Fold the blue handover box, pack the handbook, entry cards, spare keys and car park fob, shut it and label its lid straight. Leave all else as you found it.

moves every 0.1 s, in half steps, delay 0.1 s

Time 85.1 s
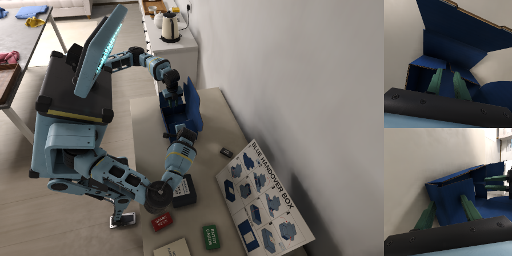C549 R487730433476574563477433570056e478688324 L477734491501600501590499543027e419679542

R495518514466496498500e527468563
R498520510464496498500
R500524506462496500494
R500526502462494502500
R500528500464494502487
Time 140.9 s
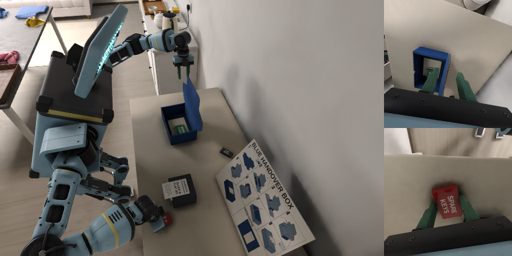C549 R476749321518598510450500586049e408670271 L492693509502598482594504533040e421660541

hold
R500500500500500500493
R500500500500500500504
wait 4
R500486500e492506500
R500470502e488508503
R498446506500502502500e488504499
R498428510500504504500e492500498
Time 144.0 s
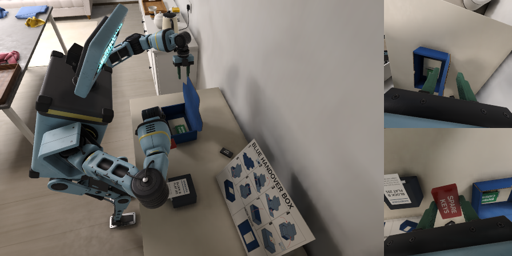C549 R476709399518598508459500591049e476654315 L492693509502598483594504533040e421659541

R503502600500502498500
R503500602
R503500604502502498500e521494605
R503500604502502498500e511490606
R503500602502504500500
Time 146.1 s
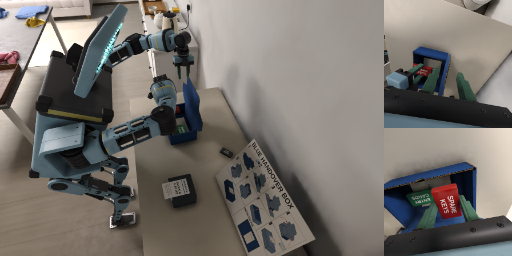C549 R477725472520598507468500595049e477662393 L492693509502598482594504533040e421659541

R508550502
R502558500
R500558500e496526508
R498552500
R500544500500500500500
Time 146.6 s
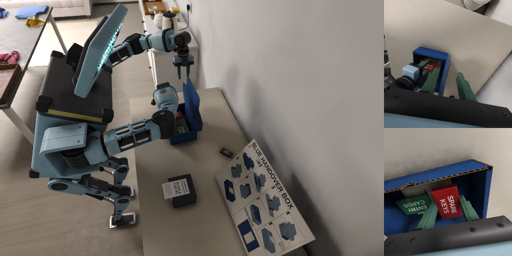C549 R479738473520598507468500595049e477669394 L492693509502598483594504533040e421659541

R500534500
R500522500
R500512500
R500506500500500500516
hold
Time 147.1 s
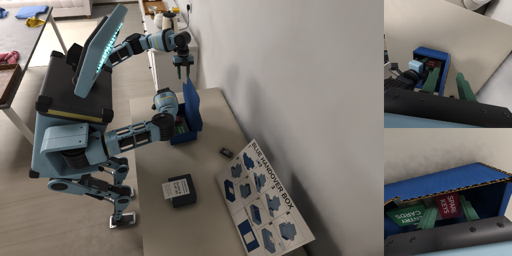C549 R479746473520598507468500595049e476674395 L492693509502598483594504533040e421659541

R502504500
hold
hold
hold
R500486500
R500468500
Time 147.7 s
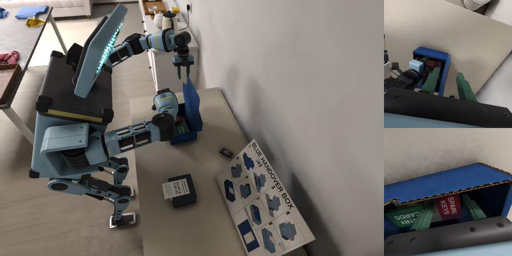C549 R479747473520598507468500595065e476674395 L492693509502598482594504533040e421659541

R498442500
R494422498e506452494
R484416493e506446490
R469424485500496500529e507452482
R449446472502492498500e509462478
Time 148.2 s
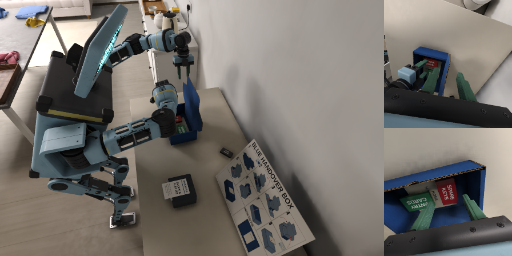C549 R477730472520598507468500595065e477665393 L492693509502598482594504533040e421659541

R434470461502490498500
R438484453502488498500
R458492448502488498500
R493498442502486498500
R527500439502484498500
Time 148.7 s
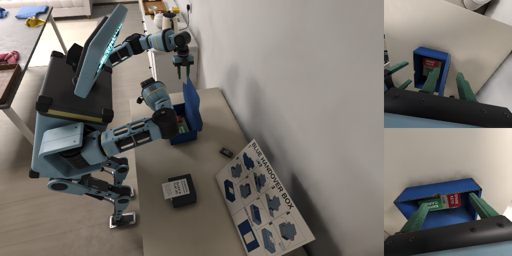C549 R463721461522597511459499591094e481658384 L492693509502598482594504533040e421660541

R557500437504484498500e520496413
R575500436504484498500e516494405
R583500436502484496500
R581500436502486496500
R581502436504486496500
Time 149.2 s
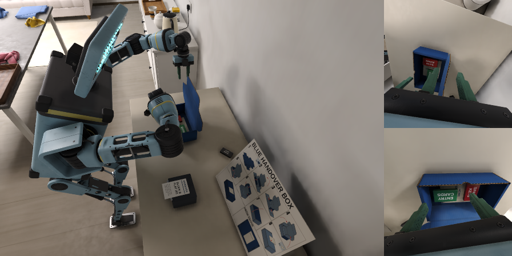C549 R479721444523596518445497584094e486657361 L492693509502598482594504533040e421659541

R581500436504484496500
R581500436502484496500
R583500436502484496500e487502427
R583502438502486496500
R583502438504486494500
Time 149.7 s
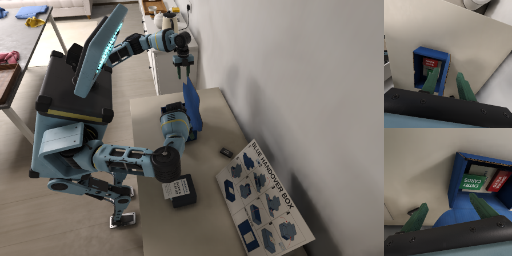C549 R501721427523594524433497575094e485660338 L492693509502598482594504533040e421659541

R582506446504486494500
R586508454502486496500
R589516466502488496500
R591522476502488496500e504516508
R594528488502488496500e509518526
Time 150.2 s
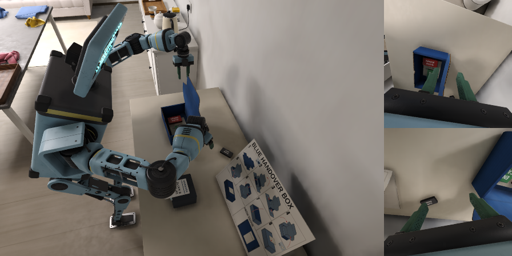C549 R525723414523593529424498565094e482664328 L492693509502598483594504533040e420659541

R596530498502490494500
R592532504500492494500
R584534506500494496500
R562524505500494498500
R538514504500496498500
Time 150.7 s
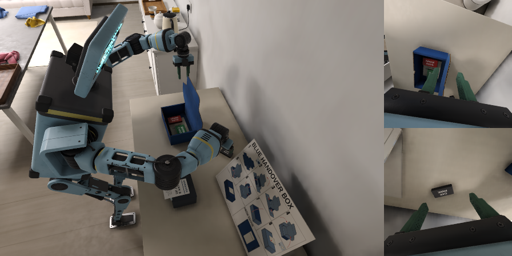C549 R550732414523592533419500558094e485671340 L492693509502598483594504533040e421659541

R518506503
hold
hold
R500500500
R500502500
R500512502
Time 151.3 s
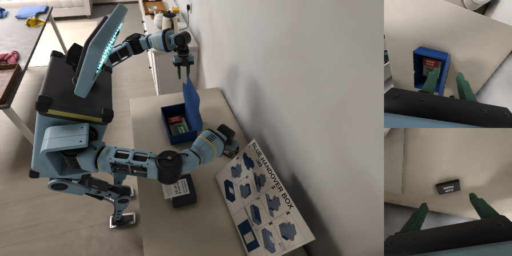C549 R555734414523591533418500557094e486673345 L492693509502598482594504533040e421659541

R498524504
R498534508502500498500
R500536508
R500536506500500500500e501512512
R502528506
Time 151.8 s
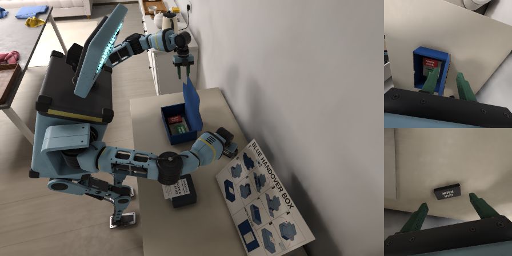C549 R555740415524591534418500557094e485677346 L492693509502598482594504533040e421659541

R504524506
R504524506
R502524504
R502518502
R502508502
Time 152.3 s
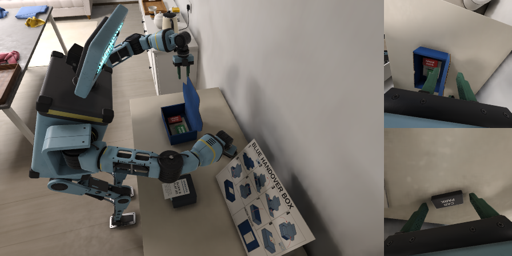C549 R556748417523591534418500557094e485681350 L492693509502598483594504533040e421660541

hold
hold
R500500500500500500468
hold
hold
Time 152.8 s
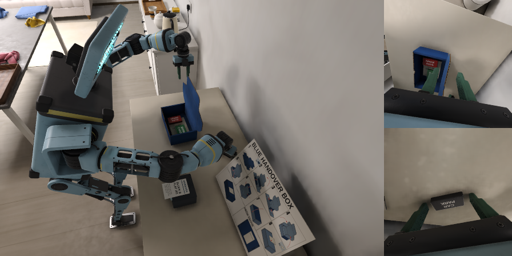C549 R556749417524591534418500557093e485681351 L492693509502598482594504533040e421660541

hold
hold
hold
R500500500500500500493
R500500500500500500504
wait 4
R500486500
R498470500
R490446502500498500500
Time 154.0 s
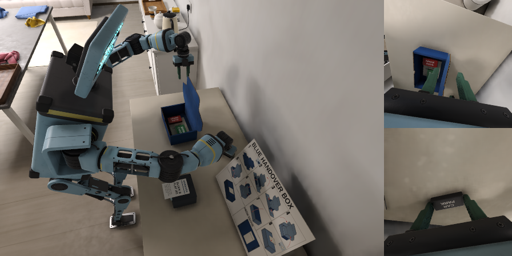C549 R556748417524591534418500557067e485681351 L492693509502598482594504533040e421660541

R480428505500496500500
R468414505500492500500e500448464
R456408510500488502500e496444462
R450406510500488502500e494448464
R450408510500488502500e493452468
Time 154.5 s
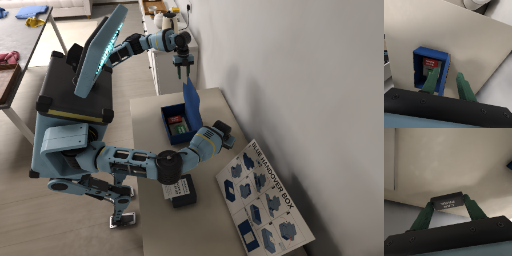C549 R549728419522591535415501552067e486670343 L492693509502598482594504533040e421659541

R452406510500488502500
R451406512500488502500
R451406512500488500500
R451410512500486500500e491454488
R445420515500484502500
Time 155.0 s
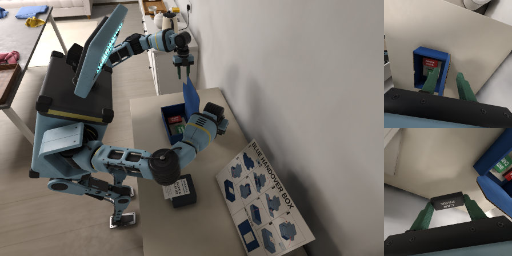C549 R536703421518591537409501542067e484658336 L492693509502598482594504533040e421659541

R437438523500480502500
R425464533500472500500
R416482542500466500500
R408494546500464502500e503496514
R406500548500464502500e503494518
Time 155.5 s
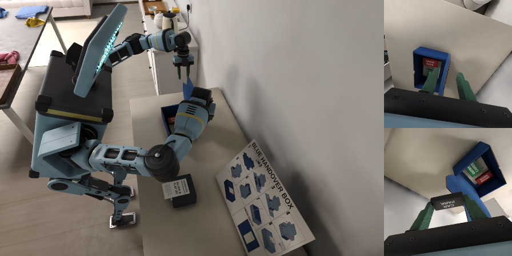C549 R517688428509591540402501521067e483651335 L492693509502598482594504533040e421659541

R412508548500464500500e505500522
R422522544500466500500e507510524
R442546541500470502500e509522530
R460572536500474502500
R476588533500478500500
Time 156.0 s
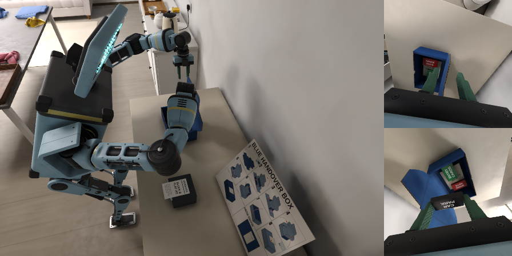C549 R495694440496591541401500489067e484652342 L492693509502598483594504533040e421659541

R481596531500480500500
R483596529500482500500e507552530
R485588527502484500500e503542526
R489566521502488498500
R495540512500494498500
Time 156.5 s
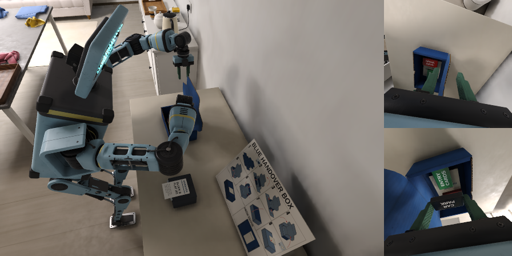C549 R489718448488591539404500471067e486666350 L492693509502598483594504533040e421660541

R496520506500496500500
R500504502
hold
hold
R510510504498502500500
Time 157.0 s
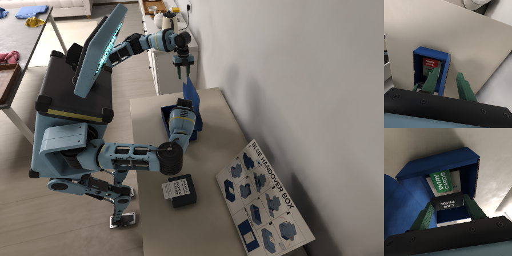C549 R488724450487591539406500467067e486669352 L492693509502598482594504533040e421659541

R518524507
R514544507
R506556504
R500560500
R500554498e498522502
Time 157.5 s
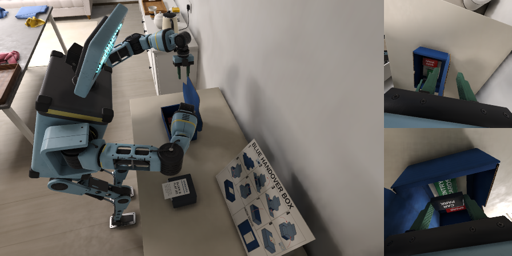C549 R491734451487591538405500468067e486674354 L492693509502598483594504533040e421659541

R500540498
R500528500
R500516500
R500508500500500500517
hold
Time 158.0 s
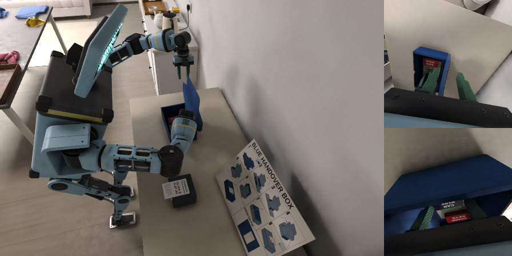C549 R491742451487591538405500468067e486679355 L492693509502598482594504533040e421659541

hold
hold
hold
hold
R500486500
R498468500
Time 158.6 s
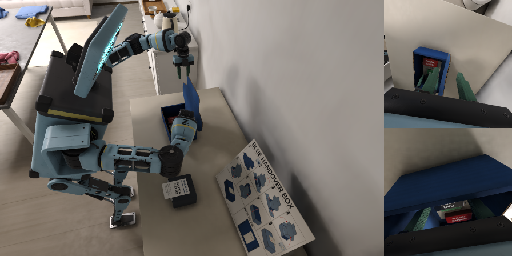C549 R491743451487591538405500468084e486679355 L492693509502598482594504533040e421659541

R496440498
R494416496
R487408483496500500500e503444484
R483412469492500500460e501438476
R494420454488500499460
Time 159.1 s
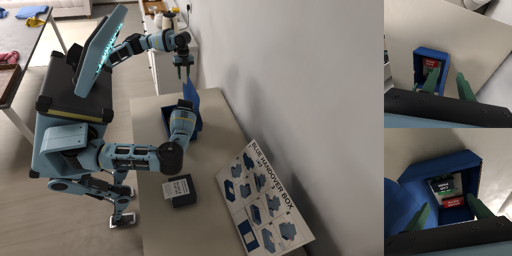C549 R490726449487592538405500468084e486670352 L492693509502598482594504533040e421659541

R511426445486500499460
R536428446484500499470
R558430451484500499500
R572436459484498499500
R579442466486498499500e497462518
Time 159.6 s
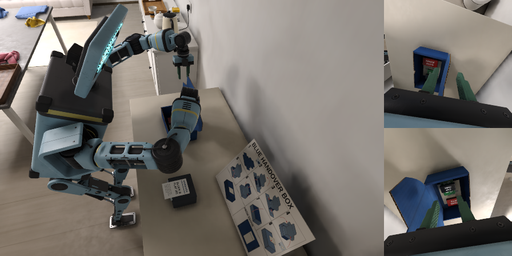C549 R498703435489596524405498468039e486657346 L492693509502598482594504533040e421659541

R583452476488500499500e498466534
R583460484490500496500
R566472491494500498500
R544482496496500498500
R522492499
